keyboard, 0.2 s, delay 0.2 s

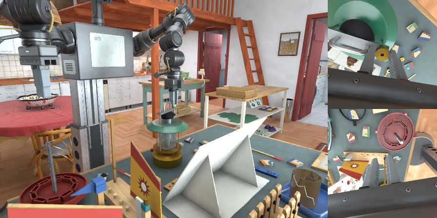R -325 89 548, 0 100 0, -83 0 56, 15. L 47 210 955, 0 100 0, 46 0 89, 27. Base. Camera 490, 0 24 97, 100 0 0

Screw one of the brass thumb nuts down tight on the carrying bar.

L> r8 w1 z15
